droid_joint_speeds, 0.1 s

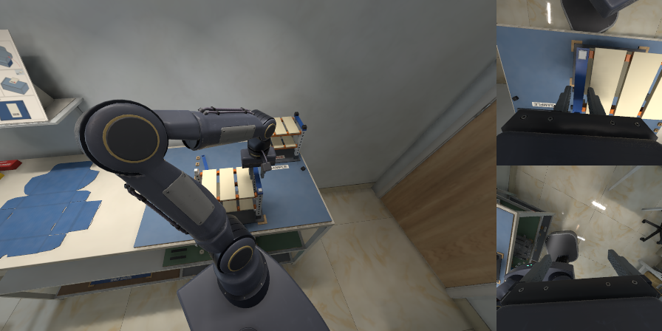R joints 11 4 18 81 -21 97 4, 390 -296 396, 0 0 -100, 0 -100 0, 110. L joints 0 -12 -16 121 -25 67 -127, 276 349 232, 0 0 -100, -86 50 0, 31. Torso joints 574. Base. Head 53 49. Camera 19 62 725, 40 53 -75, 80 -61 0

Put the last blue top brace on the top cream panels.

[0.01, -0.01, 0.00, 0.01, 0.00, -0.01, -0.01, 0.00, -0.08, -0.15, 0.15, -0.29, 0.05, 0.49, 0.03, 0.72, 0.002, 0.000, 0.000, 0.00, 0.00, 0.00]
